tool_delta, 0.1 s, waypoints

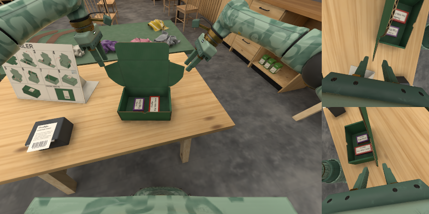R 123 307 463, -53 85 0, 1 1 100, 40. L -252 284 464, 11 99 0, 1 0 -100, 40. Base. Head 0 53. Camera 528, 0 80 60, 100 0 0

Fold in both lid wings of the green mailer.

R501501526499500500500 L499501526500500501500 B500500500 E499500
